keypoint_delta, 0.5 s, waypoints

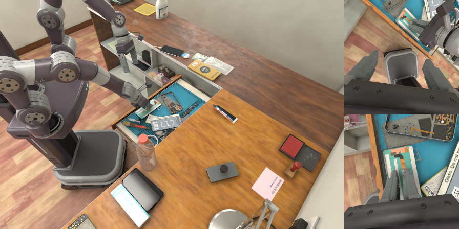R -125 855 724, 37 87 33, 71 -3 -70, 14. L -207 675 837, 17 94 -29, -28 -23 -93, 94. Camera 889, 1 79 61, 100 -1 0

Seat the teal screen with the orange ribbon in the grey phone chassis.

R500506500500500500500500500 L500500500500500501500500501
